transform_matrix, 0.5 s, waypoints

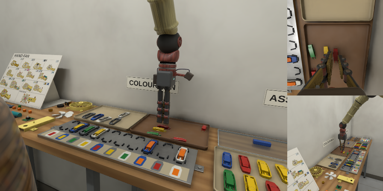R 663 -101 49, 0 -1 -100, 100 4 0, 16. Base. Camera 85 -257 267, 90 38 -22, 40 -92 4
matrix: -0.040 0.999 -0.001 0.663 0.999 0.040 -0.005 -0.101 -0.005 -0.001 -1.000 0.049; gripper: 0.016
base: 0.000 0.000 0.000

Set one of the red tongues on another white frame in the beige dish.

matrix: -0.033 0.999 -0.002 0.665 0.999 0.032 -0.002 -0.098 -0.002 -0.002 -1.000 0.030; gripper: 0.019
